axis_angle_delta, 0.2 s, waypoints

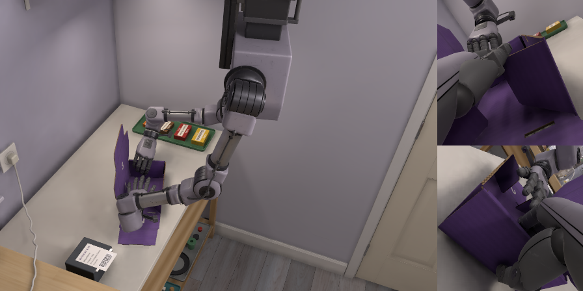R 404 -92 30, 25 21 -95, -7 98 20, 21, tips 15 31 123, 22 66 125, 5 66 125, -12 66 121, -31 63 109. L 371 79 5, -6 -50 -86, -11 86 -49, 30, tips 56 -104 74, 30 -143 97, 5 -153 102, -20 -145 97, -44 -123 84. Base. Camera 112 1337 1380, -1 -77 -64, -100 -5 7

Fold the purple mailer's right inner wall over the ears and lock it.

right position: 0.2 -0.4 -0.4; rotation: -0.91 -0.35 -0.25 3.3; gripper: 0.5; thumb: 0.2 2.0 -0.7; index: -0.1 -1.4 -0.4; middle: 0.0 -0.6 -0.2; ring: 0.0 -0.3 0.0; little: 0.1 -0.3 0.0
left position: -0.7 0.1 -0.6; rotation: -0.34 0.91 -0.22 0.8; gripper: 3.0; thumb: -0.4 -0.1 0.0; index: -0.1 0.0 0.0; middle: 0.0 -0.1 0.0; ring: 0.0 0.0 0.0; little: 0.0 0.1 0.2
base: 0.0 0.0 0.0
